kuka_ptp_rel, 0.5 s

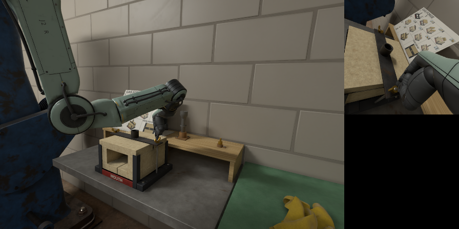R joints 8 5 102 39 -92 -67, 524 79 977, 3 7 -100, 41 91 7, 0, tips 28 53 96, 23 58 149, 8 52 90, -13 48 80. Torso joints 824. Base. Camera 27 -512 1222, 69 70 -17, 72 -70 4

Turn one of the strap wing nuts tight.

PTP_REL {A1 2.78, A2 1.30, A3 -1.44, A4 0.36, A5 -1.55, A6 -1.87}
SET_index({index_x -0.2, index_y -1.0, index_z 0.0})
SET_base({forward 0.1, left 0.0, turn_left 0.09})
